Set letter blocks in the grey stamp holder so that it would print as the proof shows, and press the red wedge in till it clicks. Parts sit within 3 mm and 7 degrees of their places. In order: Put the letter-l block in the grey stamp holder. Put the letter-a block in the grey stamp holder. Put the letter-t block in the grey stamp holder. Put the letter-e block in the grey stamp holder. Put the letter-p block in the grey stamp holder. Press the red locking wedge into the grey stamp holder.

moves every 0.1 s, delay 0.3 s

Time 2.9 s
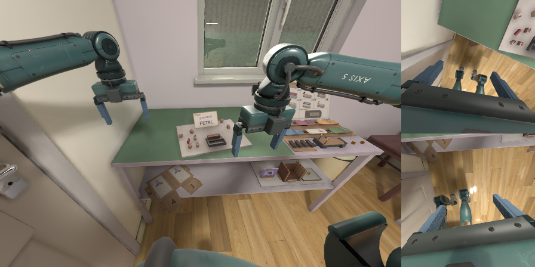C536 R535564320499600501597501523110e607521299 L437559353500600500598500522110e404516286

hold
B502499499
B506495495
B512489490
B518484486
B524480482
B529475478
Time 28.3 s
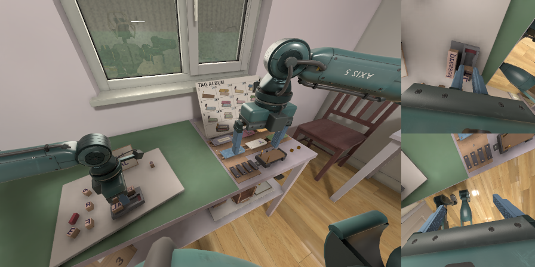C536 R535562320499600501597501523110e607520299 L436608310500600499555499417019e376539266

L499507500
L499505500
L499503499
L498502498
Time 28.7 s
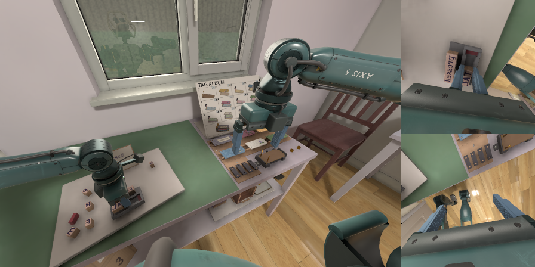C536 R535562320499600501597501523110e607520299 L436613310500600500555499417019e377541266

hold
hold
hold
L500500500500500500500
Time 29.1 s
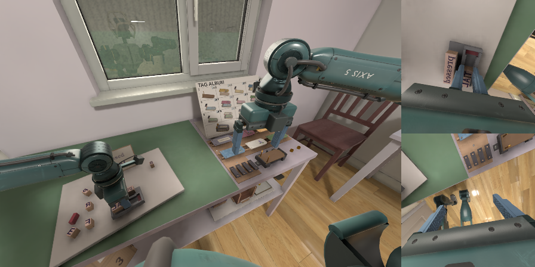C536 R535562320499600501597501523110e607520299 L436613310501600500555500417019e376542265

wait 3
L500500500500500500510
L500500500500500500509
hold
hold
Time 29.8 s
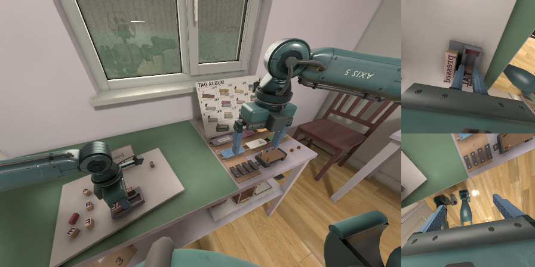C536 R535562320499600501597501522110e607520299 L436613310501600500555500417025e376542265

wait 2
L499495499
L496490498500498500500
L491487495500490500500
L487487491500481500500
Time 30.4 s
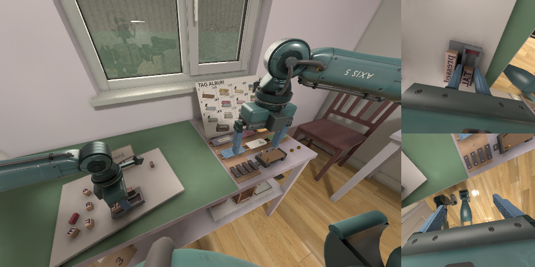C536 R535562320499600501597501523110e607520299 L435613309501600500555500417028e376541265

L485492489500471501500
L484497490500463501500
L484499490500460500500e491500482
L484500489500459500500e492499481
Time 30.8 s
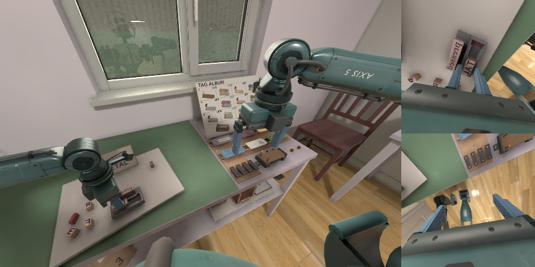C536 R535562320499600501597501523110e607520299 L430608306500600500576500435028e372540259

L484501489500459500500e492498481
L484500490499459500500
L484499490499459500500
L484501489500459500500
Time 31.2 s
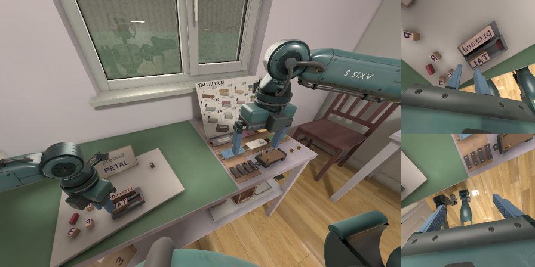C536 R535561320499600500597501522110e607520299 L422607301500600500600500499028e368539250

L484501490500459500500
L484501490500459500500
L485501489500459500500
L485501490500461500500
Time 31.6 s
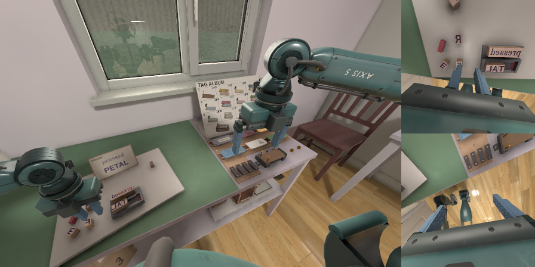C536 R535562320499600501597501523110e607520299 L416608297500600500586500551028e365541242

L486501491500465500500e496499484
L488502492499469500500e498498486
L489502493500475500500e498499487
L489504493500482500500
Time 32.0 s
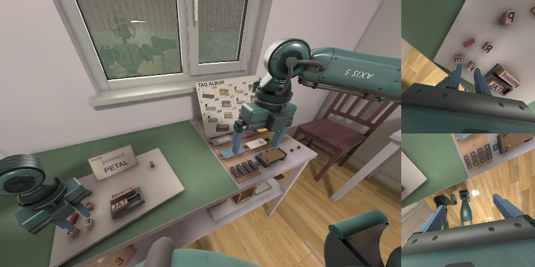C536 R535562320499600501597501523110e607520299 L409608293500600500543500590028e364541233

L491505494500490500500
L493505495
L497503498
hold
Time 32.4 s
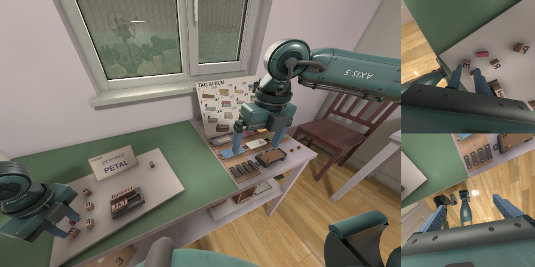C536 R535562320499600501597501523110e607520299 L405610290501600500516500599028e363541228

hold
L500500500
hold
hold
L499504500500500501500
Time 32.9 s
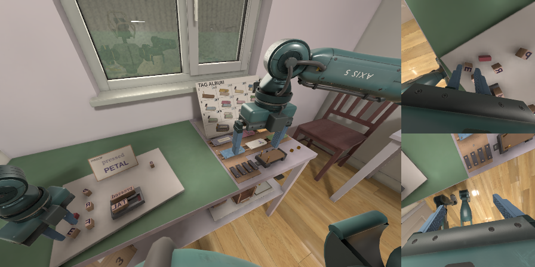C536 R535562320499600501597501522110e607520299 L404611289501600500516500599028e363542227

L499508501
L499510501
L499511500
L500509500
L500505500
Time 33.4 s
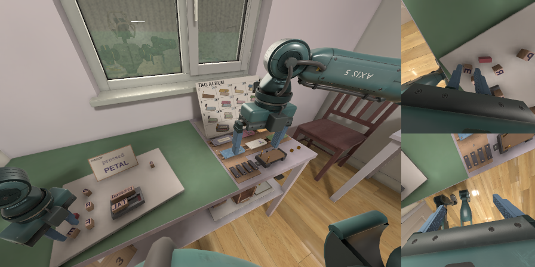C536 R535562320499600501597501522110e607520299 L403614289500600500516500599028e363542228

hold
hold
L500500500500500500472
hold
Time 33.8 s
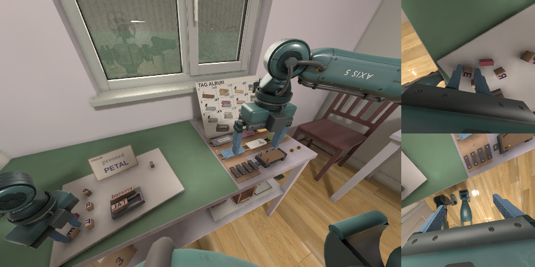C536 R535562320499600501597501523110e607520299 L403616289500600500516500599028e363543228

hold
hold
hold
hold
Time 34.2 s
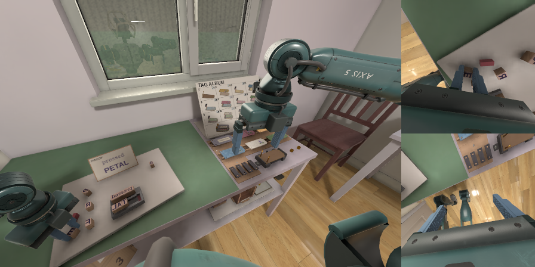C536 R535562320499600501597501523110e607520299 L403616289500600500516500599019e363543228

L501494501
L503487502500502500500
L507481504500509500500
L511479507500518500500
L514482510500529500500
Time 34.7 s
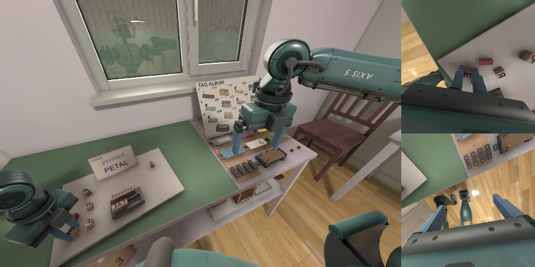C536 R535562320499600501597501523110e607520299 L404613290500600500517500599019e363542228

L516488511500537500500
L517491512500540500500e504495521
L519494512500541499500e506494524
L519496512500541500500
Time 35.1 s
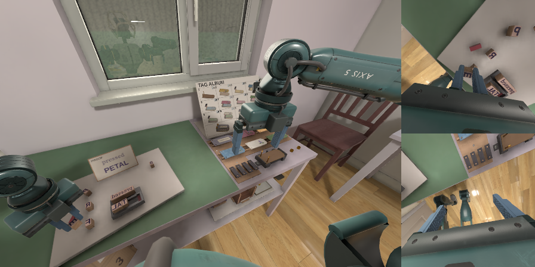C536 R535562320499600501597501522110e607520299 L410606294499600500555500584019e364541234

L519497513500541500500
L520498513500541500500
L520500513500541500500
L519501513500541500500e509497523
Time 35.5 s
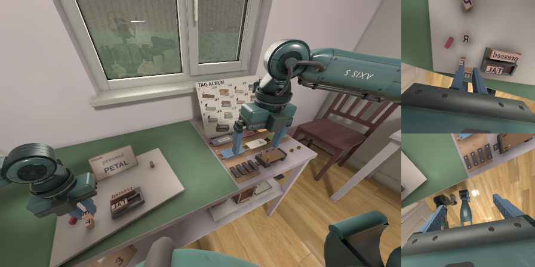C536 R535562320499600501597501522110e607520299 L418603299500600500593500536019e366539245

L519501513500541499500e511496524
L519500512500540499500
L519501512500539500500
L517502511500536500500
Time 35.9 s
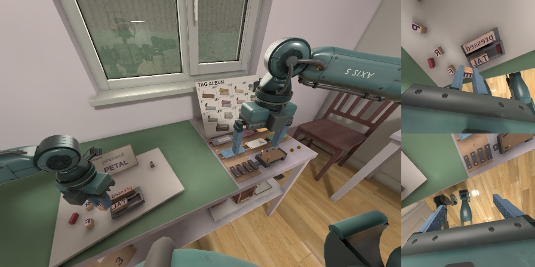C536 R535562320499600501597501523110e607520299 L427604305500600500597500474019e370538255

L515501510500531500500
L514503509501524500500
L514504509501518500500
L511505507500510500500e509499512
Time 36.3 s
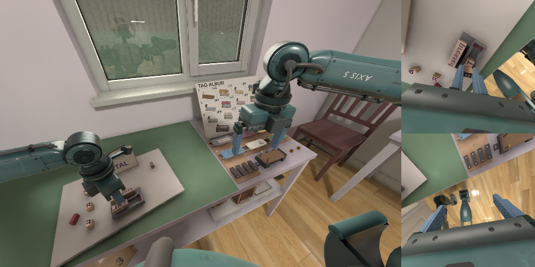C536 R535563320499600500597501523110e607520299 L435605309500600500569500428019e375540264

L507505505500504500500
hold
hold
L500501500
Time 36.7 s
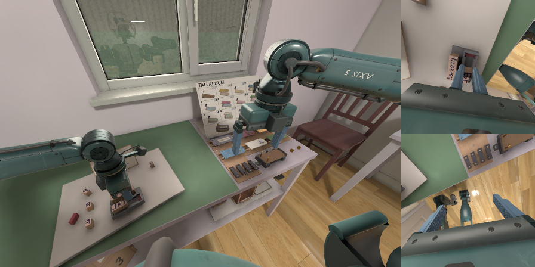C536 R535561320499600501597501522110e607520299 L439606312500600500555500417019e379538269

hold
hold
hold
L500503499
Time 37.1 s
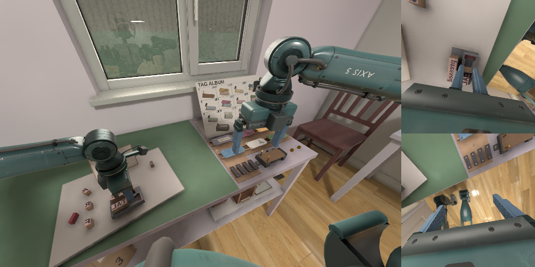C536 R535561320499600501597501523110e607520299 L440606313500600500555500417019e379539269

L500507499499499500500
L500510499
L500511499
L500510499
L500509500
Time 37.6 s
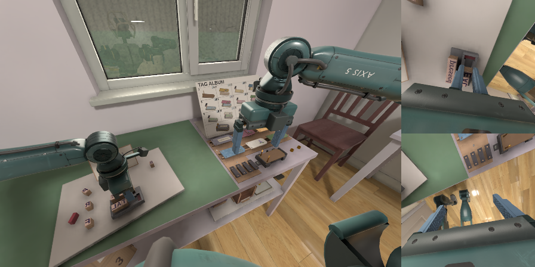C536 R535561320499600501597501523110e607520299 L440609312500600500556500417019e379540269

L499507500
L499505499
L498503499
L498502498
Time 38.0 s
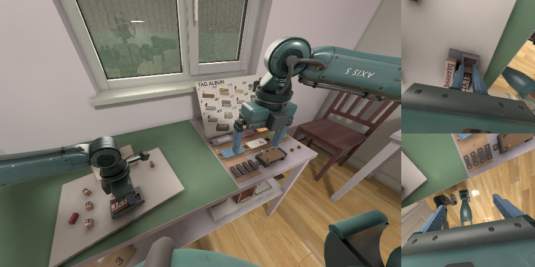C536 R535561320499600501597501523110e607520299 L440612312500600500556500417019e379542270

L498501499
hold
hold
L499501499500500500510
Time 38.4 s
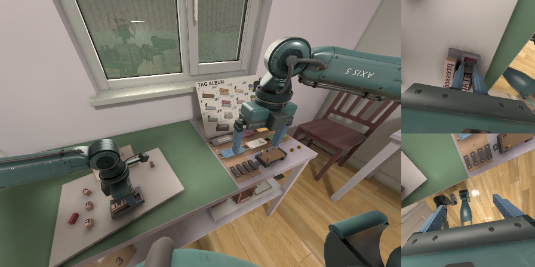C536 R535561320499600501597501523110e607520299 L439613312500600500556500417019e379542269

L499501499500500500509
hold
hold
hold
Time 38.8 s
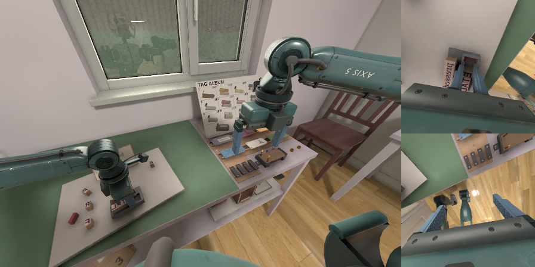C536 R535561320499600501597501523110e607520299 L439613311500600500556500417028e378542268

hold
L500494501
L497487501
L488482502500496500500
L477482505500492500500
L463488509500485500500
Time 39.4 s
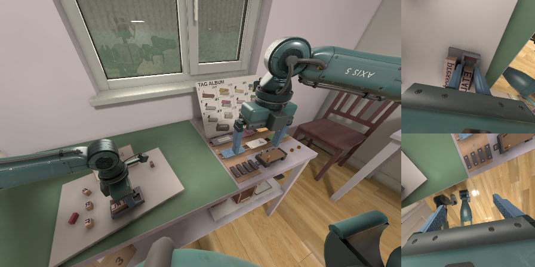C536 R535561320499600501597501522110e607520299 L439611312500600500556500417028e378541268

L453496510500479500500e487497478
L447500511500476500500e489497479
L447502511500476501500
L452503510500479501500
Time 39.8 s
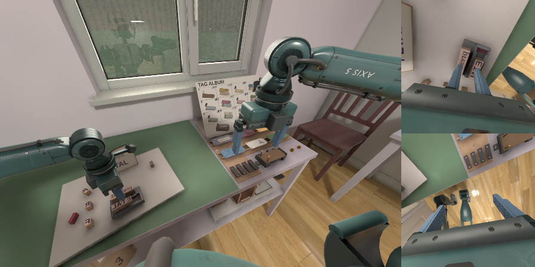C536 R535561320499600501597501523110e607519299 L426605315500600500569500428028e373539260

L458503509500482500500
L466505507500486500500
L474507506500490501500
L484508504
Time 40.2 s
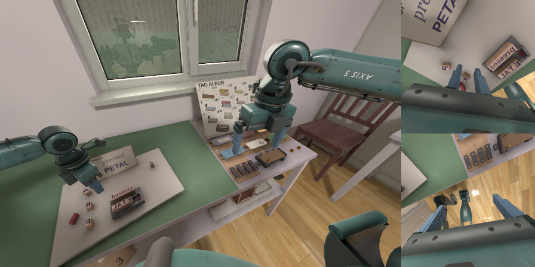C536 R535562320499600500597501522110e607520299 L404607319500600500589500455028e369540253

L492508502500499500500
L496505501
hold
hold
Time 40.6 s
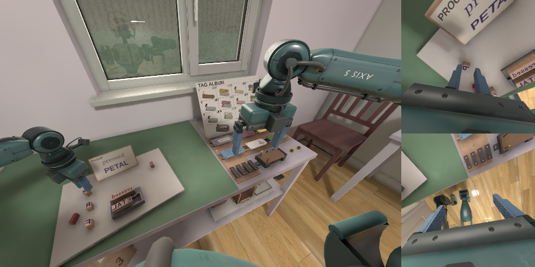C536 R535562320499600501597501522110e607520299 L394610322500600500594500467028e369542252

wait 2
L501503500
L502507500501500501500
L501511500
L500511500
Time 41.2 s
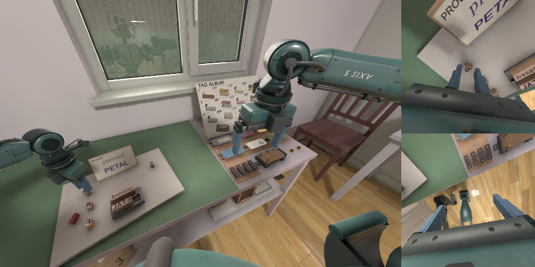C536 R535562320499600501597501523110e607520299 L394611322500600500594500467028e369542252

L500508500
L500505500
hold
hold
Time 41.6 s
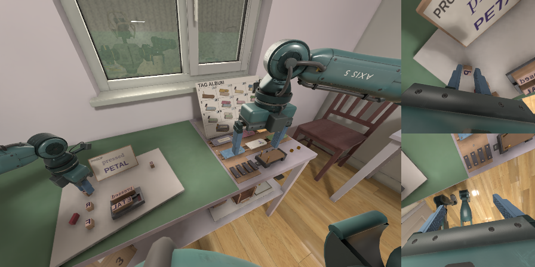C536 R535562320499600501597501523110e607520299 L394615322499600500594501467028e369544252

L500500500500500500472
hold
hold
hold
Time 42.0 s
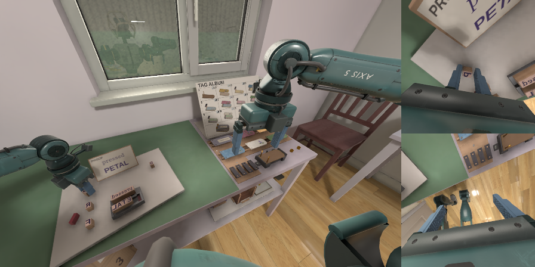C536 R535562320499600501597501523110e607520299 L394616322499600500594501467028e369544252

hold
hold
L501493500500500499500
L504485499e499492499
L514478498500504499500e499490501
